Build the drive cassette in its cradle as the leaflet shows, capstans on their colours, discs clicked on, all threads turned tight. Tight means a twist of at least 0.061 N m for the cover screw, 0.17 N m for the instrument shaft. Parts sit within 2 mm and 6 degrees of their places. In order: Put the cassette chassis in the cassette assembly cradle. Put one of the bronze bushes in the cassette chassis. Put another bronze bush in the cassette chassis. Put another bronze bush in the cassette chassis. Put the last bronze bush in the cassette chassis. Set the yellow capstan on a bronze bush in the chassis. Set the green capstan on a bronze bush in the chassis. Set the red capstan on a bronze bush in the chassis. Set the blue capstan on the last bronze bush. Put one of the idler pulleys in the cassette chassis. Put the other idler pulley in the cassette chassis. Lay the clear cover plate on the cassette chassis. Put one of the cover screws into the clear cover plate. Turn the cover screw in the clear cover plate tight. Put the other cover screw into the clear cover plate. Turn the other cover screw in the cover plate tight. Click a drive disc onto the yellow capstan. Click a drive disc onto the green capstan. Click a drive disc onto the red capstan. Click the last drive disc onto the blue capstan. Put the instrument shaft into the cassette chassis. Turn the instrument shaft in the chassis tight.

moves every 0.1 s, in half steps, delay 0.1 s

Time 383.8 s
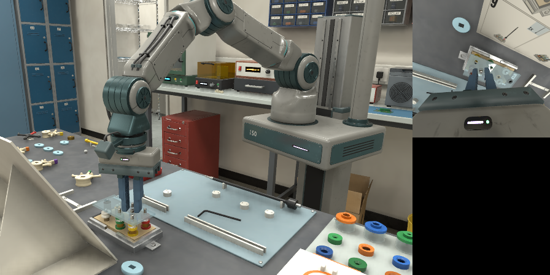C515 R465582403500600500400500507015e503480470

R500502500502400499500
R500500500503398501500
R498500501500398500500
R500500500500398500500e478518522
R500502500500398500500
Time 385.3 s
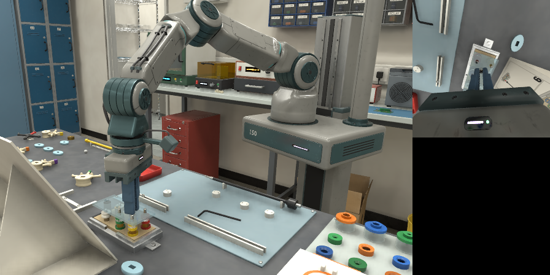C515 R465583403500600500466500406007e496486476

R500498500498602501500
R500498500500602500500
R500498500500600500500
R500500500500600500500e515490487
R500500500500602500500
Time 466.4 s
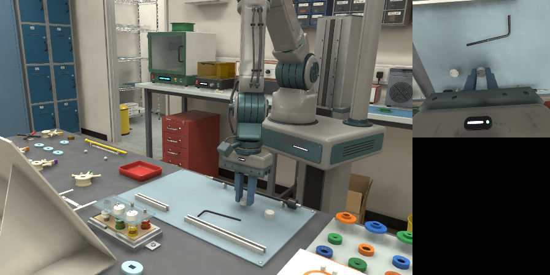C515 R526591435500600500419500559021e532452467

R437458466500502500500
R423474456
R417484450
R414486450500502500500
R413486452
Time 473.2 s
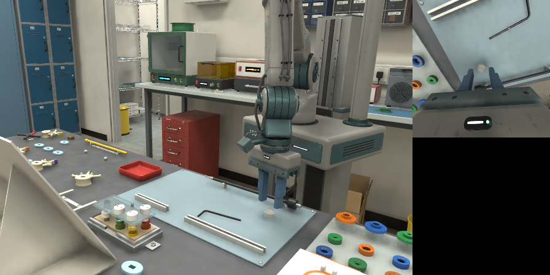C515 R540588425500600500437500578036e543450462

hold
hold
hold
hold
R499514503
R499530503
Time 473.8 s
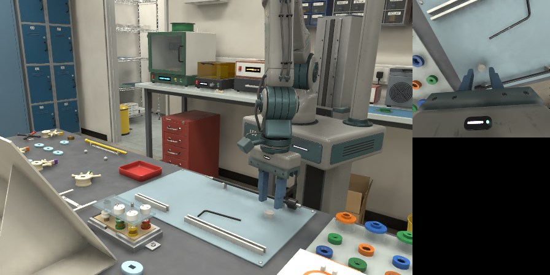C515 R540588425500600500437500578036e543450462

R499534503
R500528500
R501516502
R500506500498498501500
hold
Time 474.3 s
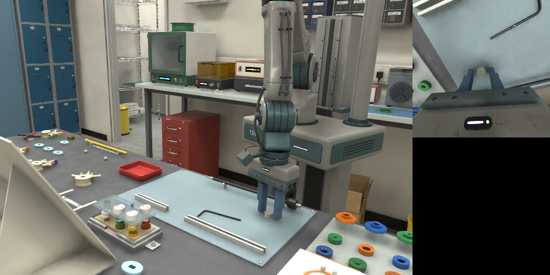C515 R540595425500600500437500578036e543454457

R500500500500500500500
hold
hold
hold
R500500500500500500464
hold
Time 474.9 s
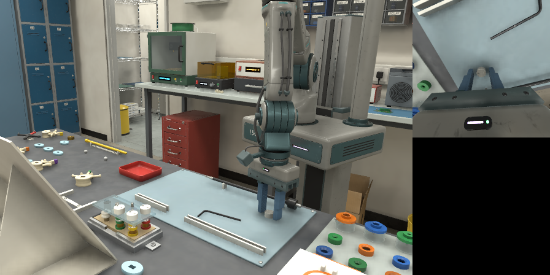C515 R540595425500600500437500577036e543454457

hold
hold
R498488501
R498468501
R485454497
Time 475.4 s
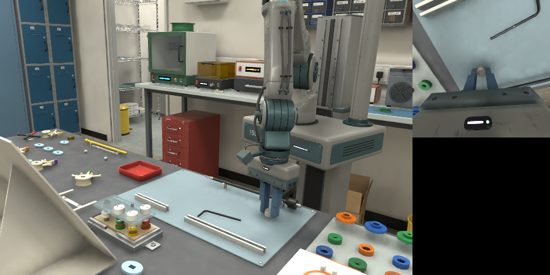C515 R540594425500600500437500577021e543454458

R457446492500496500500
R428454486500494500500
R410472482500492500500
R401486480500492500500
R397490480500492500500
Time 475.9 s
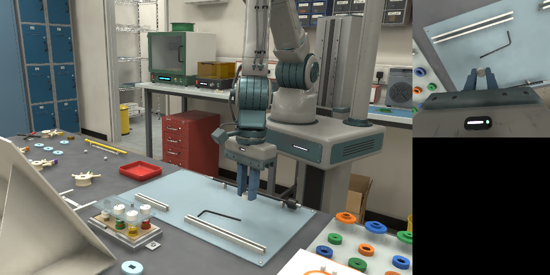C515 R523583422500600500433500574021e535449468

R397488480500492500500e437526519
R399488479500492500500
R399488479500492500500
R399488479500492500500
R399488479500492500500
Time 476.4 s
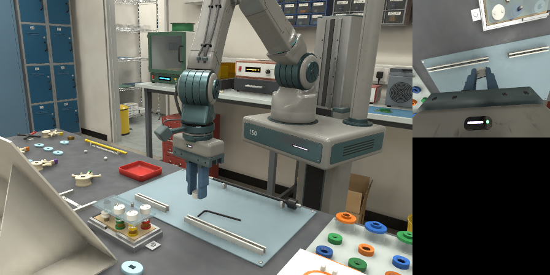C515 R495579416500600500427500569021e519456472

R399490479498490501500
R400490478498492501500
R404492481501492502500
R422500484501494502500
R451512491498496501500
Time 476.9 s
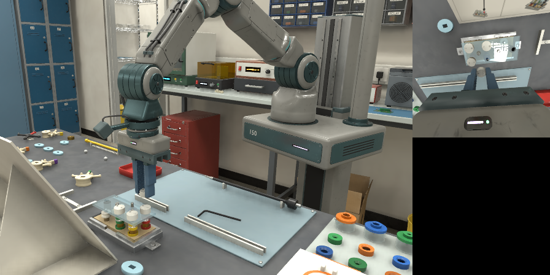C515 R468577410500600501422500563021e508468473

R479514496
R495508498
hold
R500500500
hold
hold
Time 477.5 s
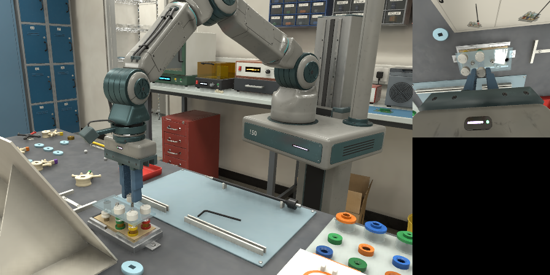C515 R463579409500600500421500562021e505474472

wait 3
R501502502
R501506502
R500508500
R500508500
R500508500
R500508500
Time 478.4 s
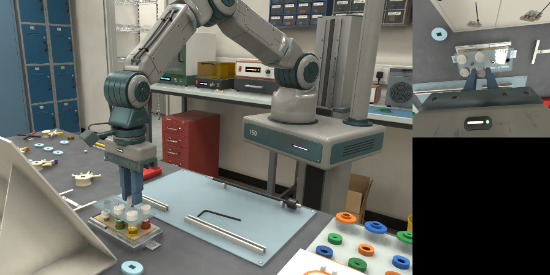C515 R464581410500600500421500562021e504474472

R500510500
hold
R500502500
hold
hold
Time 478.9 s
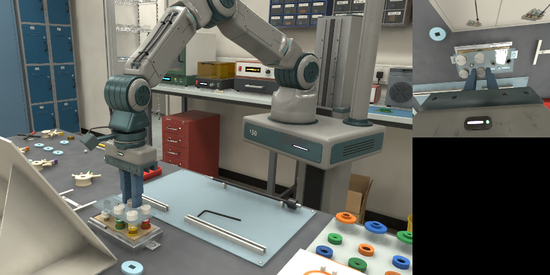C515 R464582410500600500421500562021e504475471

R500506500
R500512500
R500516500
R500520500
R500522500
R501518502
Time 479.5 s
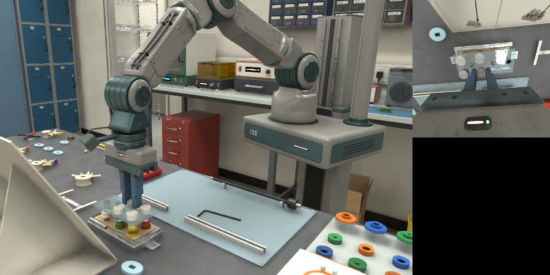C515 R464583409500600499421500562021e504476471

R501508502
R501500502502500499500
R501498502
hold
hold
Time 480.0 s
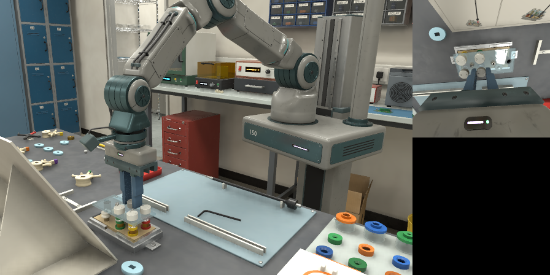C515 R464583410500600500421500562021e504475471

R500498500500500500510
R500500500500500500507
hold
R500500500
R500496500
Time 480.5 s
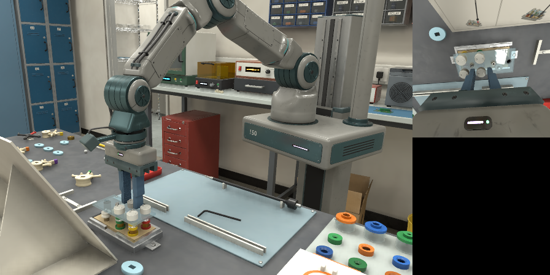C515 R464583410500600500421500562028e504475471

R500478500
R504460502500502500500
R521450509500510496500
R543456515501520490500
R556476521502528487500e512466521
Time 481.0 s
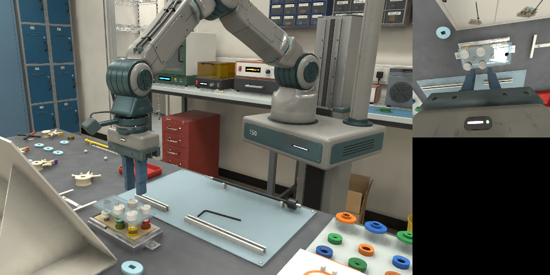C515 R467574411502600500425502566028e506470473

R562496525503532485500
R565506525502534483500
R567508524502534483500
R567506524503534485500
R564506524501534486500
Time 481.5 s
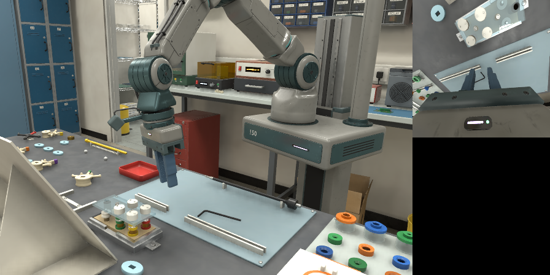C515 R484573417516599499449509586028e509462478

R564506524501534486500
R564506524502534483500
R566506523502534483500
R564506524501532486500
R564506524501532486500
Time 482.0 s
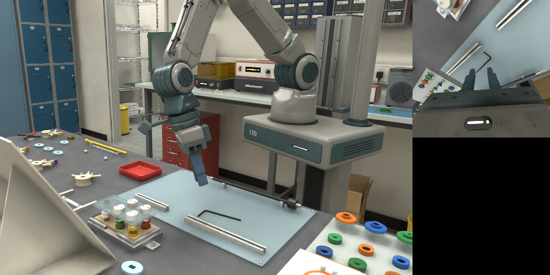C515 R502575424528596493481513597028e512456482

R563506522502534483500
R563506522502534483500
R563506522501532486500
R563504522501534486500
R563504522502534483500
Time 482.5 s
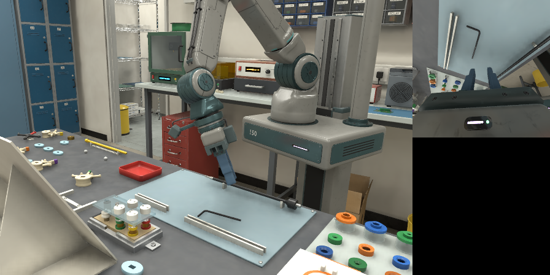C515 R520577430538591484515511598028e514452487

R563506522502532483500
R563506522501532486500
R563506522501534486500e482504533
R562506520501534486500e472510536
R560512521503532485500
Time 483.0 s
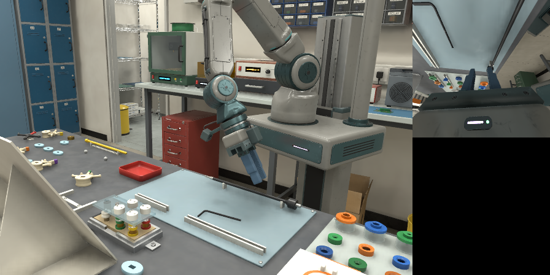C515 R537578436543586472546506588028e512451494

R555520520501528486500
R535530513500520491500
R513534507500508496500
R503522501
R502508499
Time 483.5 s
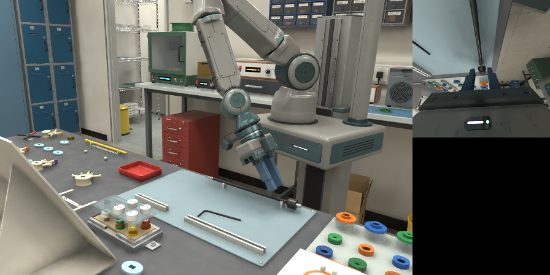C515 R547585439545582465562500579028e501460500

hold
hold
hold
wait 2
R500516500500500500496
R498534501
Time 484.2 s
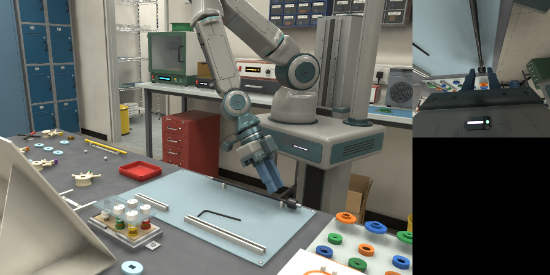C515 R547585439545582465562500579028e500461500

R498540501
R501534502
R501520502
hold
hold
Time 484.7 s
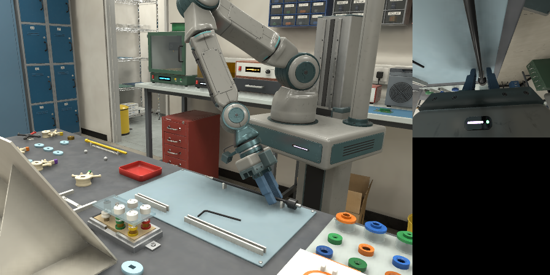C515 R547594439545582465562500579024e494471498

hold
hold
R500500500500500500476
hold
hold
hold
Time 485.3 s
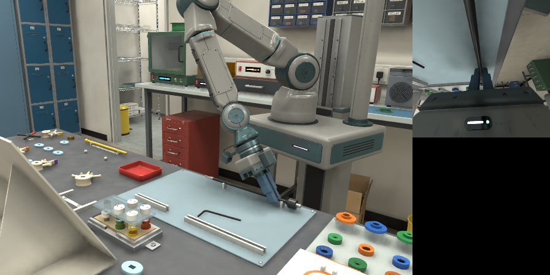C515 R547594439545582465562500579007e494470498

R500488500
R500468500
R493448499500498504500
R476434495498492513500
R458442491497484520500
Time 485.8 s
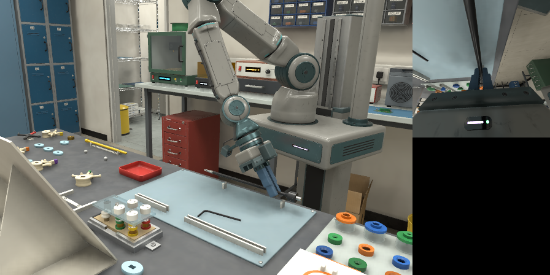C515 R546587439544583465561501579007e499463499

R446466489496480525500
R438484487496480530500
R435488486497480531500
R438488487497478531500
R438488487497478531500
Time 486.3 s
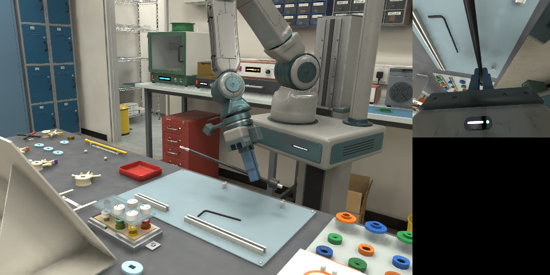C515 R531578436529590468544517588007e515447496

R435486486497478531500
R435486486497478531500
R437486485497480531500
R437486485496480530500
R437484485496478530500
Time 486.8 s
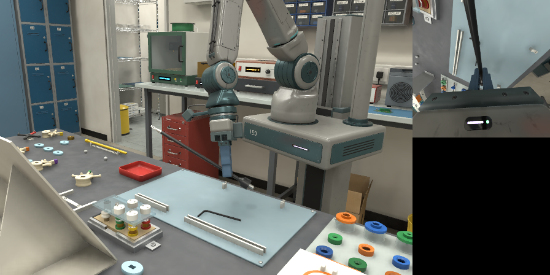C515 R514575432508595469518529594007e524442492

R437484485497478531500
R437484485497480531500
R437484485495480532500
R437484485495478532500
R438484484496478530500
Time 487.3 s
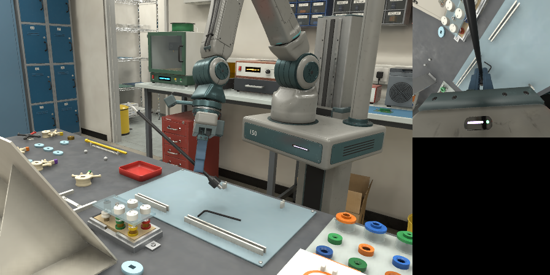C515 R496571428487593466489533594007e527441489

R438484484496480530500
R437482485497480531500
R438482484497478531500
R438482484496478530500
R437482485494478531500
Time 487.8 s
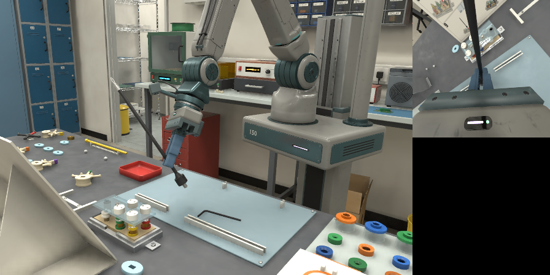C515 R479566424469585458461529587007e527442487

R438482484495478532500
R440482483497480531500
R440482483496480530500
R438480484496478530500
R438480484496478530500
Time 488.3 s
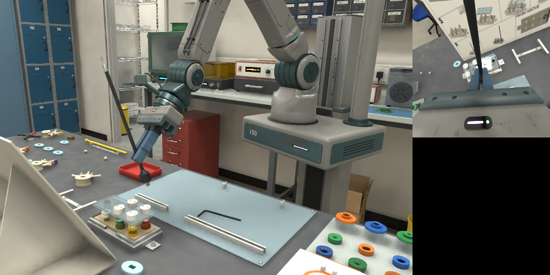C515 R462561419456573447437517576007e522446487

R443490484496480530500
R446504485496480530500e471534484
R459520489497484523500e470536480
R483534494e476534482
R496532500499500503500e485524486
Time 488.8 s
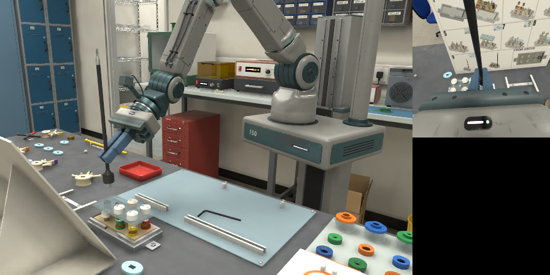C515 R447561415450558436421501562007e514453485

R500516500
hold
hold
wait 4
R502500499
R502504499
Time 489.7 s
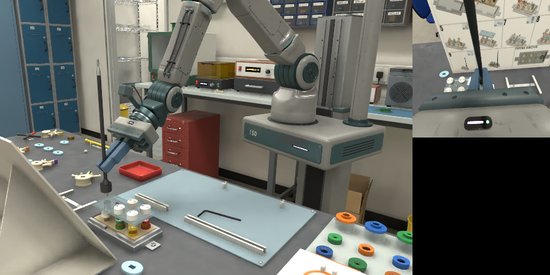C515 R447565415449558436421500562007e512456483

R502506499
R501508497
R500508500
R500510500
R500510500
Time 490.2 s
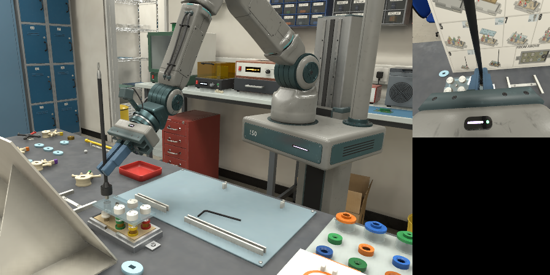C515 R447567414449558436421500562007e511457482

R500510500
R501510502
R500508500
R500508500
hold
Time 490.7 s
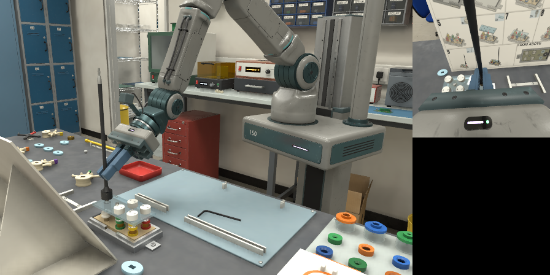C515 R447569415449557436421500562007e510459481

hold
R500502500500500500517
hold
R500500500
hold
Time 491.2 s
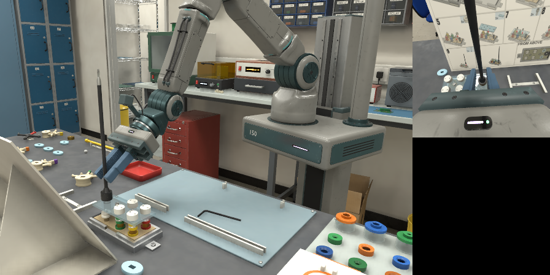C515 R447570415449557436422500562024e510460481

R500496500
R500480500
R501458502
R501430502
R500410500
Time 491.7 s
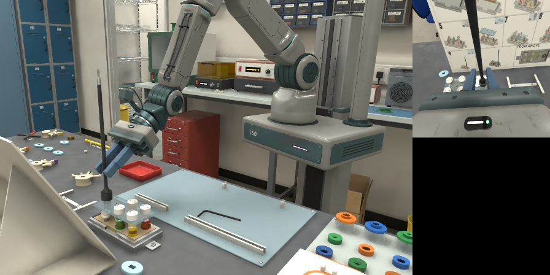C515 R447566415449557436421500562024e511457483

R500400500
R501398502
R499396503502498499500
R500404500504496500500
R501440497514490497500
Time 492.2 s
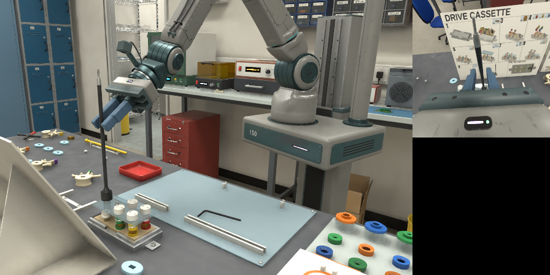C515 R447539415450558436421500561024e522442495

R502478496522482494500
R497494502525478495500
R498498504527478494500e430546572
R502500499526478492500
R504504495526476492500
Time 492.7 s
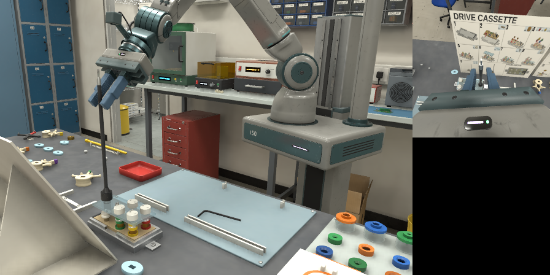C515 R447531415462572442413492548024e511447515

R503504501527476494500
R504504502527476494500
R504502500527478494500
R502504499526478492500
R503504501527478491500
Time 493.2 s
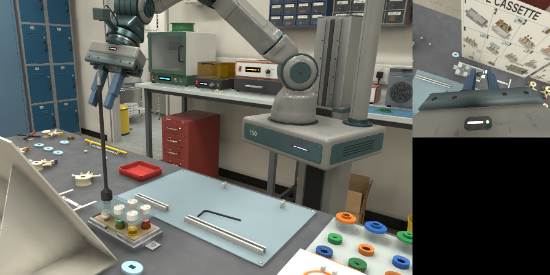C515 R448531415478586455404488525024e501457516

R502502503528478493500
R503500501527478494500
R501500502527478494500
R501502502527478494500
R501502502527478494500
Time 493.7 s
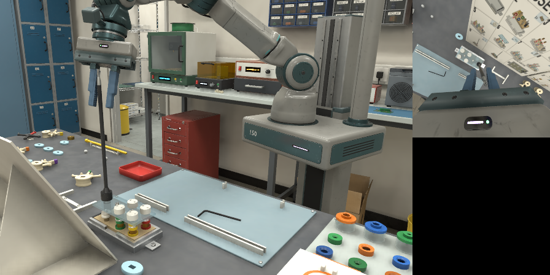C515 R448531415492597475400492501024e497464506

R500500504527478494500
R500498504525480495500
R499500503519484496500
R499500503512488498500
R501500502508494498500
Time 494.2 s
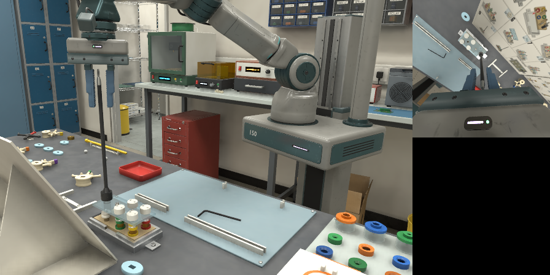C515 R448532416499600497402499481024e496471493

hold
hold
hold
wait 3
R497500499
hold
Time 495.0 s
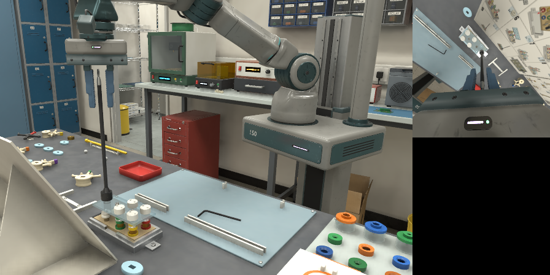C515 R448532416500600500402500478024e496472490

R497500499
hold
hold
hold
R500500500501544502476
R500500500501588502500e507490496
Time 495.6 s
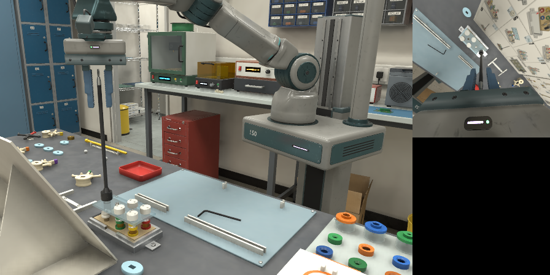C515 R448532416500600500402500482024e496472490

R502498499498604501500
R500500500498606501500
R499498498498604501500
R499498498498604501500
R499498498498604501500e510490494
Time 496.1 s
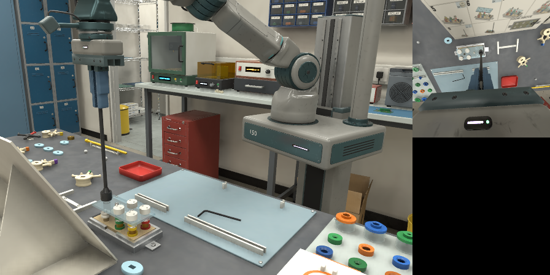C515 R448532416500600500430500572007e499469488

R500498500499606503500
R498498501499606503500
R498498501499604503500
R498498501501604502500e511492491
R498498501501604502500
